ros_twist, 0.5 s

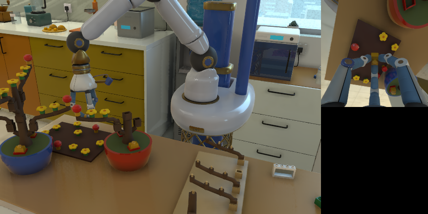R 432 -314 115, 11 11 -99, 99 -9 10, 18, tips 0 -16 147, 15 9 146, -14 8 146. Base. Camera 1198 289 585, -84 -35 -42, -39 92 1

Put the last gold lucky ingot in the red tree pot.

twist: {linear: {x: 0.015, y: 0.200, z: 0.023}, angular: {x: 0.04, y: -0.19, z: 0.60}}
gripper: {position: 0.003}
thumb: {thumb_x: 0.000, thumb_y: -0.002, thumb_z: 0.000}
index: {index_x: 0.000, index_y: 0.000, index_z: 0.000}
middle: {middle_x: -0.002, middle_y: 0.000, middle_z: 0.002}
cmd_vel: {linear: {x: 0.000, y: 0.000}, angular: {z: 0.000}}
